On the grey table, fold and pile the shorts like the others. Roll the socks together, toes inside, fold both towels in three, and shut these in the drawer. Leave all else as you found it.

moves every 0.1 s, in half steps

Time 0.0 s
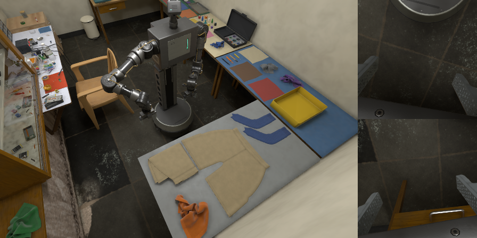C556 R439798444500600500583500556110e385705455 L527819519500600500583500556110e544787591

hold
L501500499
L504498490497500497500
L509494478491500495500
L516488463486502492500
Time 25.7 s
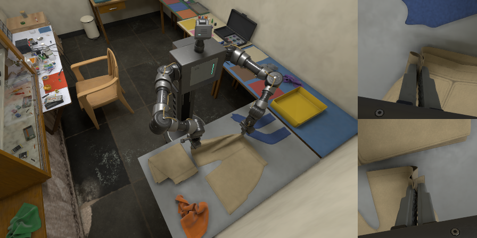C556 R526792382500600500451500587004e475693371 L630805418500600500550500413005e657701461

R516464468 L509480484
R516464468 L509482484
R517464467 L509482484
R517464467 L511480483
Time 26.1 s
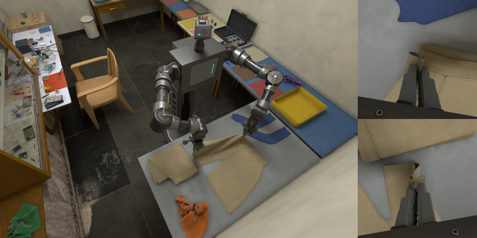C556 R530785376500600500451499587004e476688371 L632802415500600500550500413005e656698460

R517464467 L511480483
R520464467 L511480483
R520464467 L508482483
R519464465 L509482481
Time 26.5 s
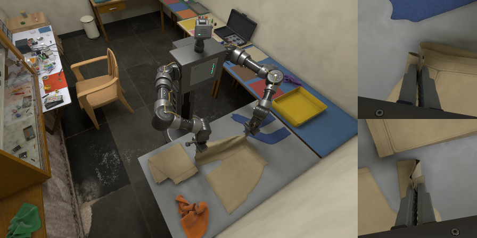C556 R534778369500600500451499587004e479684371 L634798411500600500550500413005e655696459

R519466465 L511482483
R519468465 L512482481
R520468464 L511482480
R519470463 L509484481
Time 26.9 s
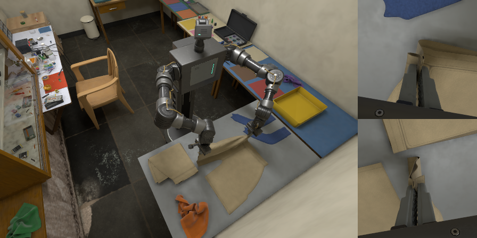C556 R537772363500600501451499587004e482680372 L636795408500600500550500413005e654694457

R519470463 L512484481
R520472461e528480505 L512484481
R521474463e533480506 L514484480
R523474461 L512486478
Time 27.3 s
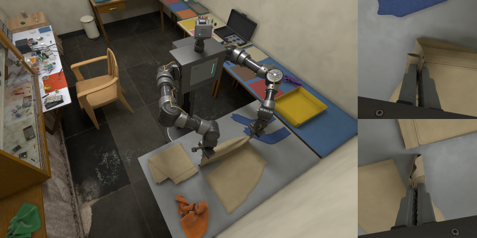C556 R542766354500600501451499587004e488676373 L639791403500600500550500413005e652692456

R521476460 L511488480
R517480467 L511490483
R512486476 L508492488
R507492487 L505496494
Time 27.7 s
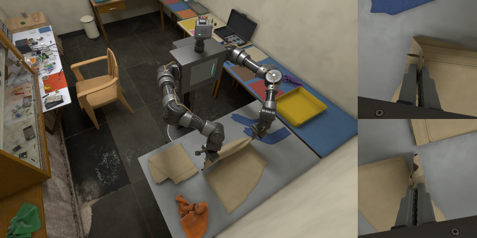C556 R546762347500600501451499587004e494674374 L641789400500600500550500413005e650692454

hold
hold
hold
hold
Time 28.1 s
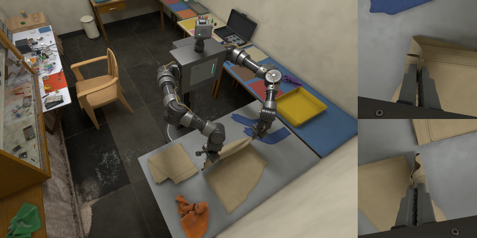C556 R546761347500600500451500587004e494674374 L641789399500600500550500413005e650692454

hold
hold
hold
hold
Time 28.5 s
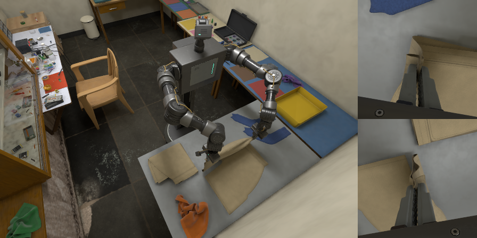C556 R546761347500600500451500587004e494674374 L641789400500600500550500413005e650692454

hold
hold
hold
hold
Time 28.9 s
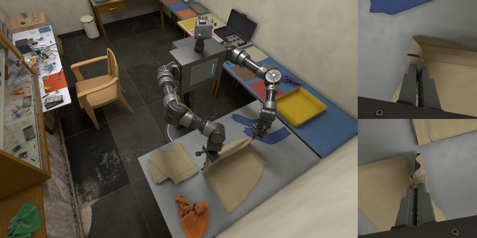C556 R546761347500600500451500587004e494674374 L641789400500600500550500413005e650692454

hold
hold
hold
hold
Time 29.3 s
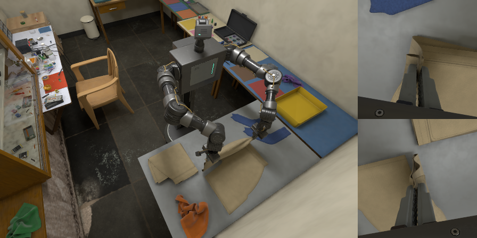C556 R546761347500600500451500587004e494674374 L641789400500600500550500413005e650692454

hold
hold
hold
hold
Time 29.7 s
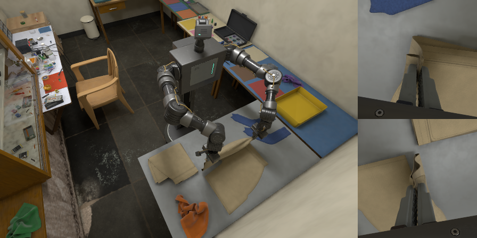C556 R546761347500600500451500587004e494674374 L641789400500600500550500413005e650692454

hold
hold
hold
R499500501 L499500501
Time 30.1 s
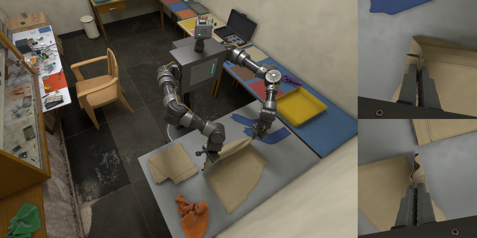C556 R546761347500600500451500587004e494674374 L641789400500600500550500413005e650692454

R497500503 L499500504 B501500500
R496498504 L497500506 B503500500
R496498507 L497500506 B504500500
R496500507 L496500507 B504500500
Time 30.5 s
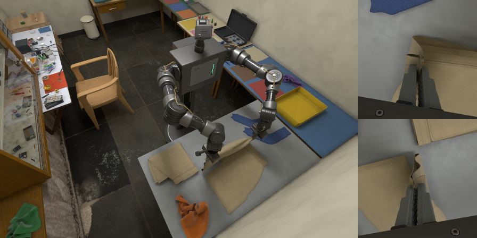C556 R546761347500600500451500587004e494674373 L641789399500600500550500413005e651692453

R495500511 L495500511 B505500500
R492498514 L493498516 B507500500
R491498516 L493498516 B508500500
R491500516 L493500516 B509500500
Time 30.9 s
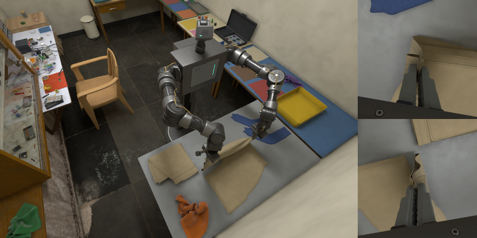C556 R546761347500600500451500587004e493674370 L641789400500600500550500413005e654691453

R489500517 L491500519 B510500500
R489498520 L488500522 B511500500
R488498522 L489500523e510494510 B512500500
R487498523 L488500524e510492510 B513500500
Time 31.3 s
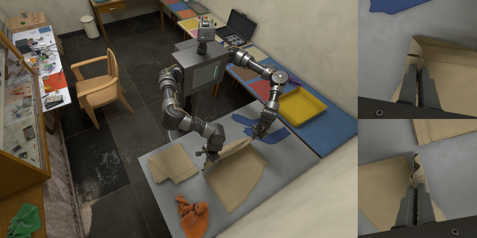C556 R546761347500600500451500587004e491674366 L641789399500600500550500413005e659691450

R485500525 L487500526 B513500500
R485500527 L487500526 B514500500
R484498529 L487498529 B515500500
R485498527 L485500530 B515500500
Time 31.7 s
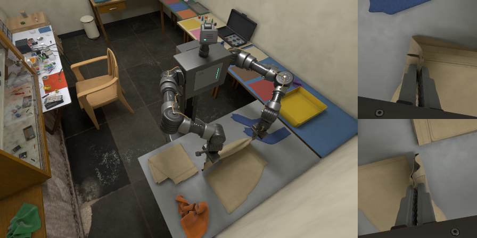C556 R546761347500600500451500587004e490674360 L641789399500600500550500413005e664690447

R484500529e483492501 L485500530 B515500500
R483500530 L484500532 B516500500
R481498532 L484498532 B517500500
R483500530 L484500532 B516500500
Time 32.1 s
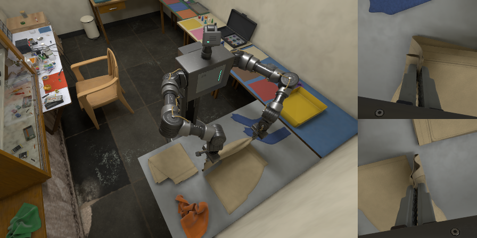C556 R546761346500600500451500587004e489673354 L641789399500600500550500413005e670690444

R484500532 L484500532 B516500500
R483498533 L483500533 B517500500
R481498535 L483500533 B517500500
R481500532 L484500532 B517500500
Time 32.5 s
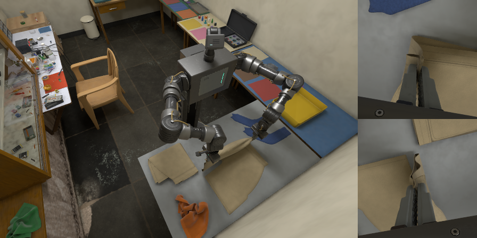C556 R546761346500600500451500587004e489673348 L641789399500600500550500413005e676690440

R481500532 L483500533 B517500500
R483498530 L483500533 B517500500
R483498530 L484500532e506494505 B516500500
R484498532 L485498530 B516500500
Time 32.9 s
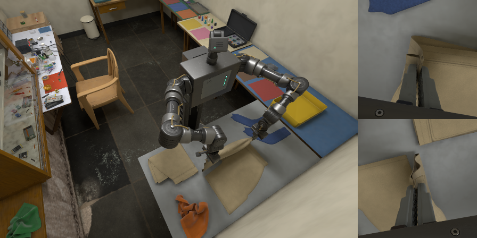C556 R546761346500600500451500587004e489673341 L641789399500600500550500413005e681690435

R483500530 L484498529 B515500500
R484500529 L484500529 B515500500
R484500529 L485500527 B515500500
R487498526 L488500527 B514500500
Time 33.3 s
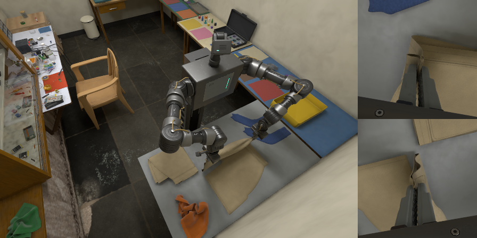C556 R546761346500600500451500587004e490673336 L641789399500600500550500413005e684690429

R488498524 L488500527 B513500500
R487498523 L488500524 B512500500
R487500523 L488500522 B511500500
R488500522e497492503 L488500522 B511500500
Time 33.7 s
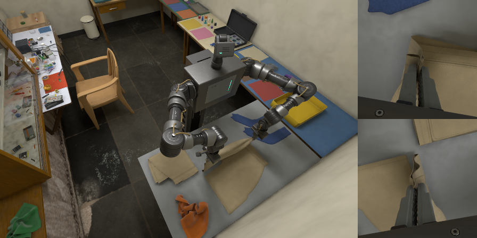C556 R546761346500600500451500587004e491673331 L641789399500600500550500413005e687690425

R491498519 L489500520 B510500500
R491498516 L492500517 B508500500
R491498516 L493500516 B507500500
R492500514 L492498514 B507500500
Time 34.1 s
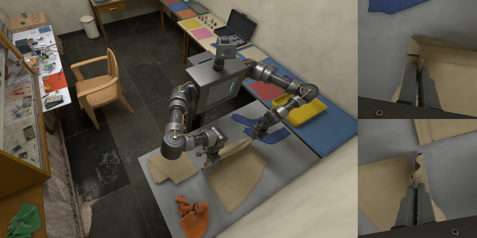C556 R546761346500600500451500587004e492672328 L641789399500600500550500413005e689691422

R493500510 L495498511 B506500500
R495500509 L496500507 B504500500
L497500506 B503500500
R497498506 L497500506
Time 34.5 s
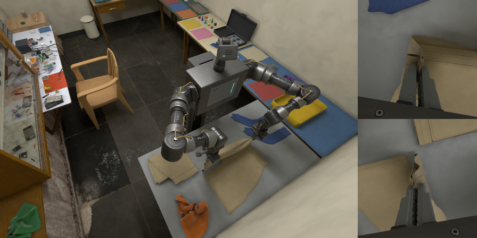C556 R546762346500600500451500587004e493672327 L641789399500600500550500413005e690691420

B501500500
L500500503
hold
hold
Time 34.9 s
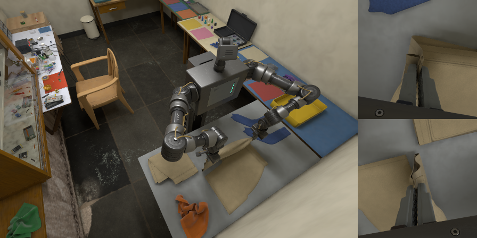C556 R546761346500600500451500587004e493672326 L641789399500600500550500413005e690691420

L500500500
hold
hold
hold
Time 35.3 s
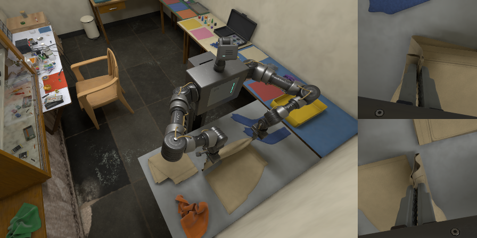C556 R546761346500600500451500587004e493672326 L641789399500600500550500413005e690691420

hold
R504504493 L503502497
R509510484e508496500 L504504493
R516516471e514492500 L507506487
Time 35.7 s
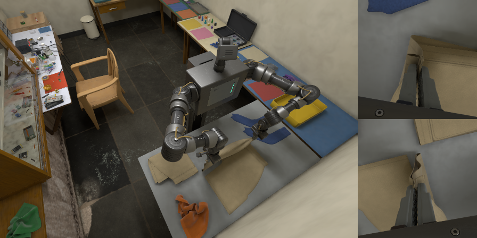C556 R547762345500600501451499587004e494672326 L641789398500600500550500413005e690692420

R521520463e516498498 L508508483
R521524460e517508497 L508510480
R520526461e514520494 L508510480
R520526461499500499500e514520494 L508510480
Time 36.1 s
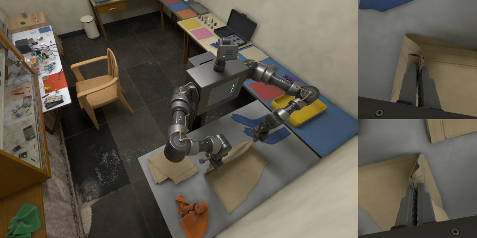C556 R551766338499600501451499587004e497674326 L643791395500600500550500413005e690693419

R520526461 L509510481500502500500
R520528464 L509512481
R520530464 L512514481
R520532464 L512514481
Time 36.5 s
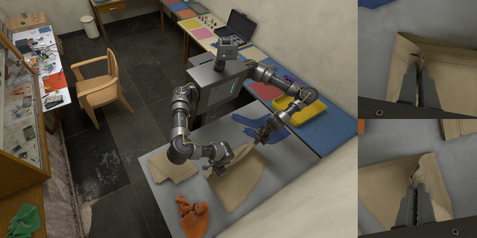C556 R556773330500600500451499587004e501678324 L645794391500600500549501413005e689694419

R520530464 L509514481
R519532465 L509514481
R519532465 L509514481
R517534467 L511514483
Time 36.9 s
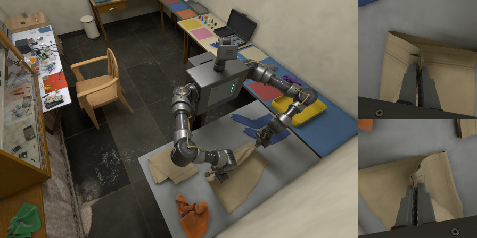C556 R560780323500600501451499587004e505683324 L647797387500600500549500413005e689696418

R519532465 L511516483
R519534465 L511516483
R519534465 L511516483
R517536467 L509516484
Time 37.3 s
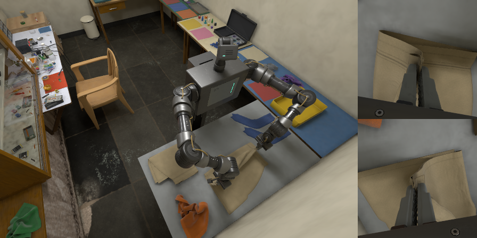C556 R563786317500600501451499587004e511688323 L649800384500600500549501413005e688699417

R517534467 L509516484
R517536470 L508516483
R516536468 L508516483
R516536468 L511516483
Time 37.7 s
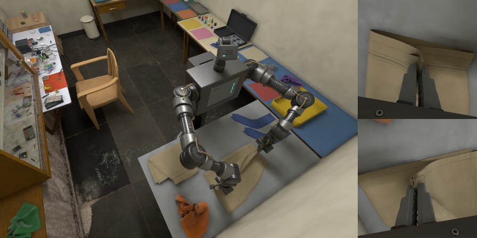C556 R567794310500600501451499587004e516694324 L651804380500600500549501413005e687701416

R517536467 L511516483499500499500
R517536470 L509516484
R517536470 L508518486
R516536468 L509518484
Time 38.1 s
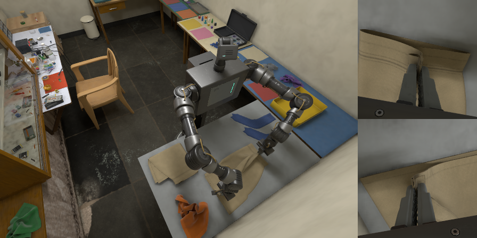C556 R570801304500600501451499587004e523700325 L653807377500600500549500413005e685704415

R516538468 L509516484
R516538468 L509516484
R516536471 L508518486
R515530475 L507516487
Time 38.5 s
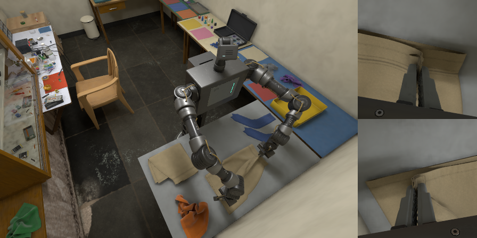C556 R574809297500600501451499587004e532707328 L655811373500600500549500413005e684706414

R509522481 L505510491
R505510489 L504504496
hold
hold
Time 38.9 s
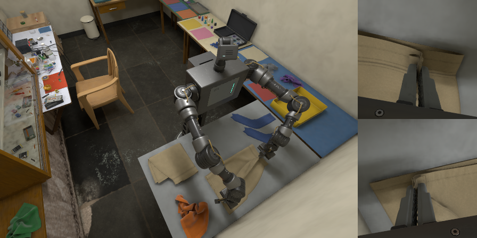C556 R576812295500600500451500587004e536710330 L655812372500600500549500413005e683707413

hold
hold
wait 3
R501504496 L500502497
R503508491 L503504494
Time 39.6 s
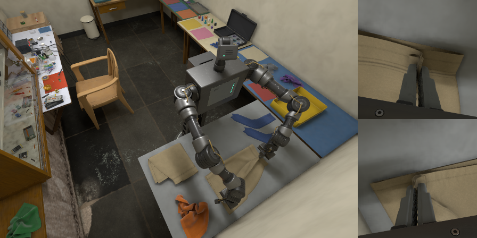C556 R576812294500600500451500587004e536710330 L655812372500600500549500413005e683707413

R507514487 L505510489
R509516484 L507512487
R509516484 L507512487
R507510487497500500500 L504508490
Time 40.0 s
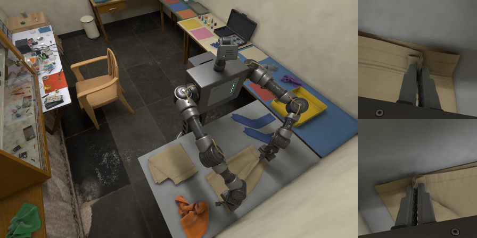C556 R577815292500600501451499587004e542715333 L657814369500600500549500413005e681709412

R504504493
L501500499500500500500
hold
L500500500
hold
R500500500500502500540 L500500500500500500540
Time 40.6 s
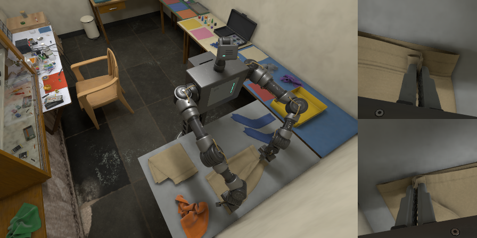C556 R578816291500600500451500587004e543716334 L657815368500600500549500413005e681709412

R500500500500500500540 L500498500500500500540
R500500500500500500540 L500498500500500500540
R500500500500500500529
hold
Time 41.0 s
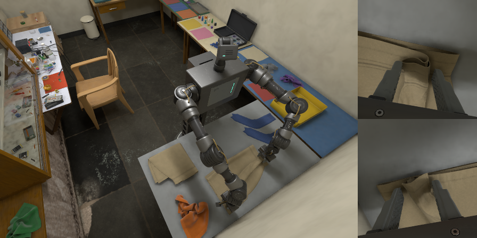C556 R578816290500600500451500587050e543716334 L657815368500600500549500413046e681709412

hold
hold
hold
R501494499 L501496499e498490496
R504486496 L504486496
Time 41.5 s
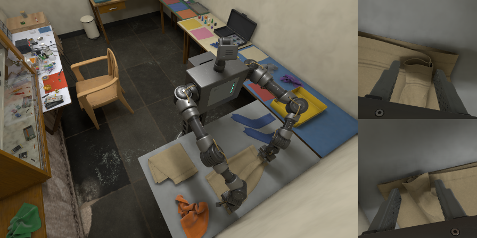C556 R578816290500600500451500587051e543716334 L657815368500600500549500413050e681709412

R504472493 L504470493
R503456497 L504456493
R501446499 L503448494
R499442501 L504444496
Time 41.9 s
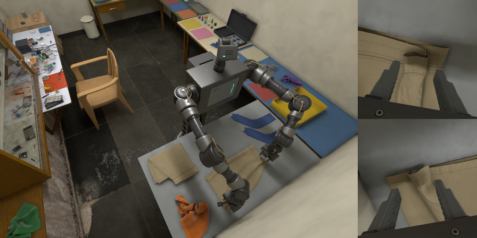C556 R578807290500600499451501587051e541710332 L658806367500600500549500413050e682703412

R500442500 L504442496
R500442500 L504444496
R500456500 L501458496
L501478499
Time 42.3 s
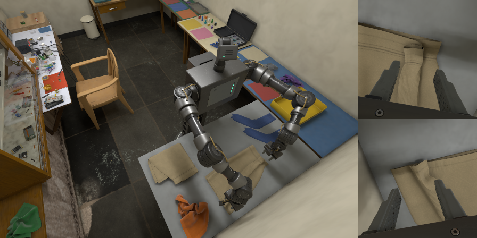C556 R578797289500600499451501587051e538702329 L659796366500600500549500413050e684696413

L500494500
hold
R500500500
R500500503500500500540 L500500500500498500540
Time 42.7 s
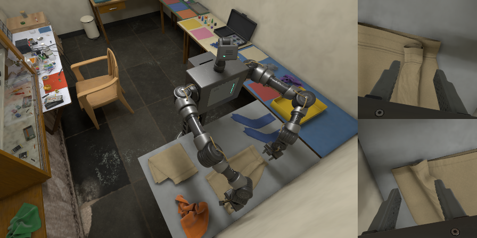C556 R578797289500600500451500587051e538701329 L659796366500600500549500413050e684696413

R500500508500504500540 L496502502500494500540
R502502513500510500540 L490504502500486500540
R502504521500516500540 L483506503500478500540
R502506527500520500531 L479508505500470500527
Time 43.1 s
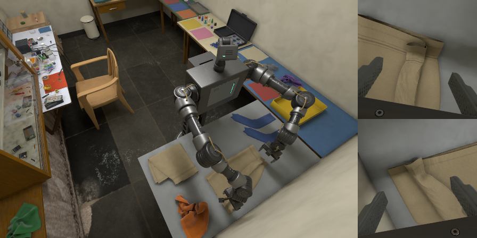C556 R579797293500600499458500591101e536701329 L656796366500600500559500419105e683697412

R501506531500522500500 L476508505500468500500e493510493
R502506532500524500500 L476508505500466500500e491508492
R504508531501524499500 L477508504500466500500
R502510530503522500500 L477510504500466500500
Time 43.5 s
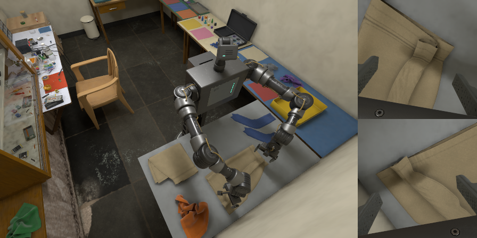C556 R579799298500600499472501596110e532702328 L652798367500600500574500433110e682699411

R505510530501522501500e493502502 L477512504500468500500
R505510530500524500500 L479512505500468500500
R504508528500524500500 L479510505500466500500
R501508528500522500500 L480510503500466500500
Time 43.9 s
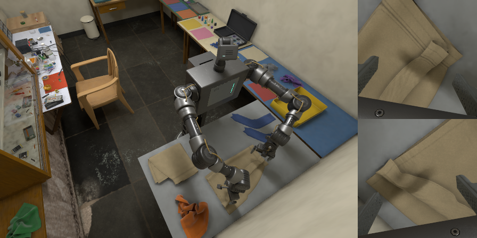C556 R580801305500600500490500599110e531703327 L647800368500600500589500455110e681703410

R502510527500522500500 L479512502500468500500
R504510525500522500500 L482512502500468500500
R504510525501524499500 L482512502500466500500
R504510525501524499500 L483512503500466500500
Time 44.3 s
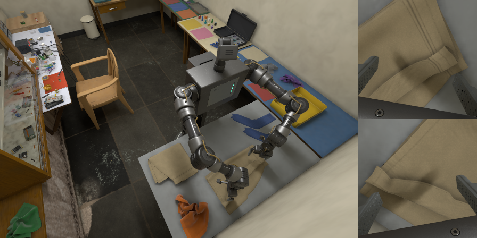C556 R580803309500600500504500600110e529706327 L644803368500600500597500474110e679707410

R504512525500524500500 L482512502500468500500
R504512523501524501500 L482512502500468500500
R504512523501524501500 L483512501500468500500
R504514523500524500500 L483514501500466500500e491514497
